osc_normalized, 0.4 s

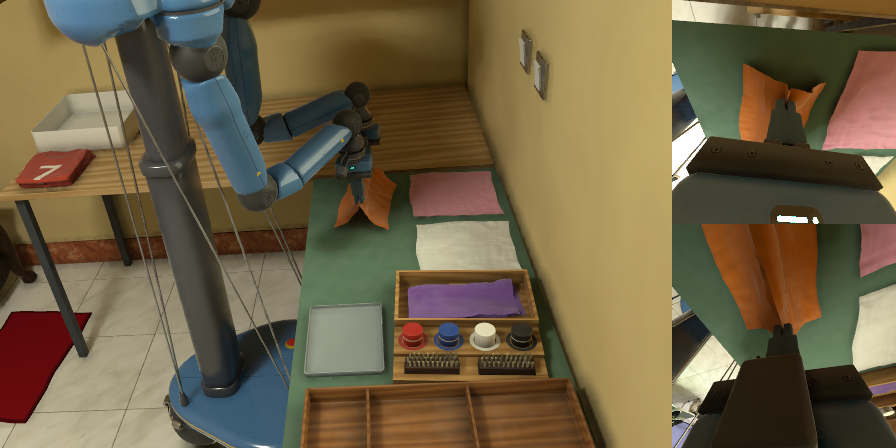R 355 82 870, 7 -1 -100, 99 -10 7, 2. L 374 275 870, 7 -1 -100, 99 -10 7, 2. Base. Camera 468 -1474 1798, -10 83 -54, 99 6 -9

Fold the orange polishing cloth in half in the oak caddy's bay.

[0.088, -0.030, 0.254, -0.009, -0.156, 0.001, 1.00, 0.099, -0.030, 0.254, -0.003, -0.147, 0.000, 1.00, 0.000, 0.000, 0.000]
